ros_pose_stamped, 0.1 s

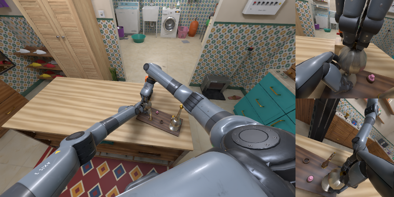R 580 -206 148, 0 1 -100, -54 84 1, 10, tips 16 32 123, 25 59 124, 6 59 124, -14 43 56. L 583 -197 28, -25 -64 -73, -95 29 7, 25, tips 19 -18 124, 26 -75 125, 6 -44 70, -13 -41 62. Base. Camera 118 -26 738, 61 -24 -75, -37 -93 0
right_pose: {position: {x: 0.5798, y: -0.2064, z: 0.1483}, orientation: {x: -0.281, y: 0.960, z: 0.005, w: 0.002}}
right_gripper: {position: 0.0103}
right_thumb: {thumb_x: 0.0161, thumb_y: 0.0322, thumb_z: 0.1234}
right_index: {index_x: 0.0246, index_y: 0.0590, index_z: 0.1244}
right_middle: {middle_x: 0.0056, middle_y: 0.0591, middle_z: 0.1240}
right_ring: {ring_x: -0.0136, ring_y: 0.0432, ring_z: 0.0565}
left_pose: {position: {x: 0.5828, y: -0.1970, z: 0.0279}, orientation: {x: 0.562, y: -0.740, z: 0.194, w: 0.314}}
left_gripper: {position: 0.0250}
left_thumb: {thumb_x: 0.0191, thumb_y: -0.0178, thumb_z: 0.1235}
left_index: {index_x: 0.0261, index_y: -0.0747, index_z: 0.1246}
left_middle: {middle_x: 0.0056, middle_y: -0.0439, middle_z: 0.0697}
left_ring: {ring_x: -0.0132, ring_y: -0.0405, ring_z: 0.0621}
base: {forward: 0.0000, left: 0.0000, turn_left: 0.000}

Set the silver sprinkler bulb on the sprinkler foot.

right_pose: {position: {x: 0.5819, y: -0.2071, z: 0.1453}, orientation: {x: -0.281, y: 0.960, z: 0.006, w: 0.000}}
right_gripper: {position: 0.0000}
right_thumb: {thumb_x: 0.0178, thumb_y: 0.0474, thumb_z: 0.1184}
right_index: {index_x: 0.0236, index_y: 0.0518, index_z: 0.1219}
right_middle: {middle_x: 0.0056, middle_y: 0.0515, middle_z: 0.1205}
right_ring: {ring_x: -0.0135, ring_y: 0.0433, ring_z: 0.0565}
left_pose: {position: {x: 0.5800, y: -0.1946, z: 0.0148}, orientation: {x: 0.567, y: -0.740, z: 0.182, w: 0.312}}
left_gripper: {position: 0.0097}
left_thumb: {thumb_x: 0.0170, thumb_y: -0.0267, thumb_z: 0.1223}
left_index: {index_x: 0.0250, index_y: -0.0673, index_z: 0.1237}
left_middle: {middle_x: 0.0056, middle_y: -0.0439, middle_z: 0.0699}
left_ring: {ring_x: -0.0132, ring_y: -0.0405, ring_z: 0.0628}
